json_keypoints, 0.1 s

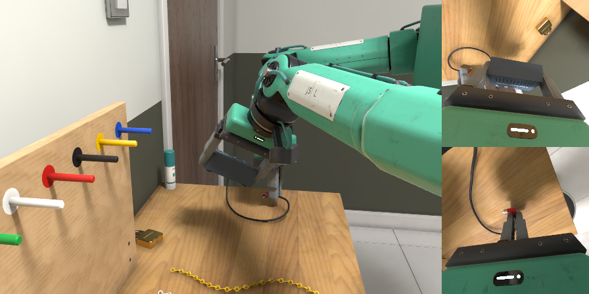R 455 50 34, -2 0 -100, -41 -91 1, 5. L 534 201 141, 51 -33 -80, 86 26 44, 90. Camera 432 904 406, 16 -94 -30, -99 -16 0
{"right": {"points": [457.9, 49.7, 153.6, 460.5, 61.0, 33.5, 450.4, 38.2, 33.8]}, "left": {"points": [472.7, 240.3, 236.4, 580.8, 215.1, 165.1, 486.6, 186.5, 116.7]}}

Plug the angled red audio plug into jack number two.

{"right": {"points": [482.2, 46.2, 197.4, 474.6, 55.5, 77.6, 469.5, 36.2, 78.1]}, "left": {"points": [472.2, 240.2, 237.1, 576.2, 213.5, 163.9, 490.5, 187.5, 119.7]}}
